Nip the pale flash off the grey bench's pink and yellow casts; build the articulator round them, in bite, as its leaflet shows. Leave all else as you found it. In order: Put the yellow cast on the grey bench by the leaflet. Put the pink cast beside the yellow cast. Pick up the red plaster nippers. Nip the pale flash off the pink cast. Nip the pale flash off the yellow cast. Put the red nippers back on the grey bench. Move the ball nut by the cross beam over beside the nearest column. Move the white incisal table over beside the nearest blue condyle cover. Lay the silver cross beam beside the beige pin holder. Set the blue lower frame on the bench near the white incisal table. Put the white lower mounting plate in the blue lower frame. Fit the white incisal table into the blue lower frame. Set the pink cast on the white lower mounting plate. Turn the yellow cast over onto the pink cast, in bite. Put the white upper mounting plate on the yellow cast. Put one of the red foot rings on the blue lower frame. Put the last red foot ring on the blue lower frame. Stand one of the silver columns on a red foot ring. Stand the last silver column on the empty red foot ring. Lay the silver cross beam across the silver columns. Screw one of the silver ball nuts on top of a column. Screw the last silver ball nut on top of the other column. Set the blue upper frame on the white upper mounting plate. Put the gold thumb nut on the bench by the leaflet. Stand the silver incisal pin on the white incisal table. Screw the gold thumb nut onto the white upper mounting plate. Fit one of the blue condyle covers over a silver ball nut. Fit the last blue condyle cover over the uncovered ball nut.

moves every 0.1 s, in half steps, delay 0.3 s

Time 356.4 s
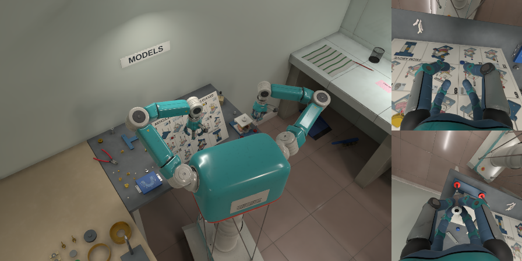C550 R601833556500600500402500479012t500487623i513500623m500513623r487500623e672787542 L510823515501600500493500400038t500526623i526500623m500474623r474500623e445757482

R502514496
R500510500
R500506500
R501504498
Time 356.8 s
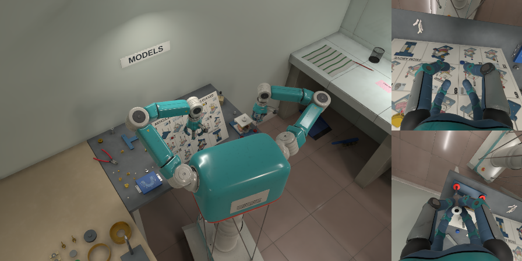C550 R601836555500600500402500479012t500487623i513500623m500513623r487500623e673788542 L510823515501600500493500400038t500526623i526500623m500474623r474500623e445757482

hold
hold
hold
R501512498
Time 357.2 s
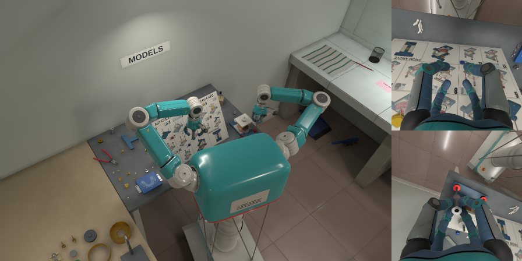C550 R601838555500600500402500479012t500487623i513500623m500513623r487500623e673789542 L510823515501600500493500400038t500526623i526500623m500474623r474500623e445757482

R501530498
R500542500
R500546500e501516503
R501538498e499512502
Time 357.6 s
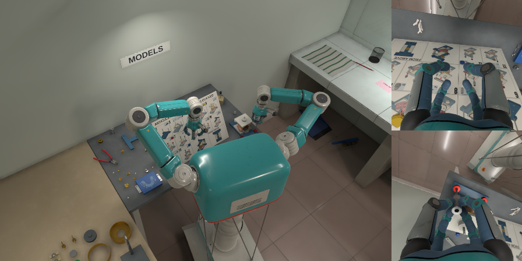C550 R601840555500600500402500479012t500487623i513500623m500513623r487500623e673789542 L510823515501600500493500400038t500526623i526500623m500474623r474500623e445757482

R499528497e499510502
R499518497
R500508500
hold
